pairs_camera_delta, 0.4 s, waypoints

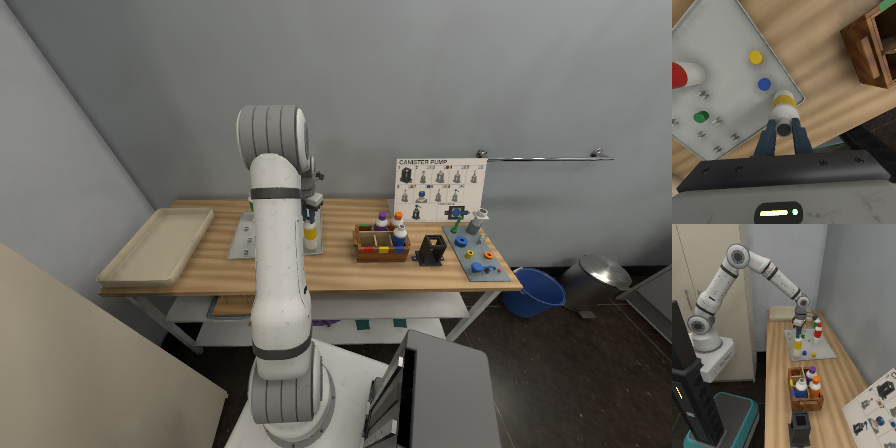R -105 -19 864, 0 73 68, 89 31 -34, 21. Base. Head -72 43. Camera 750, 0 -73 -68

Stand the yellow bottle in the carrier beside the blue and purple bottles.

position x=+115 y=-54 z=-71 rotation rx=+0.0 ry=-0.1 rz=-0.1 grip=-21 | base forward=+0 left=+0 turn_left=+0.0
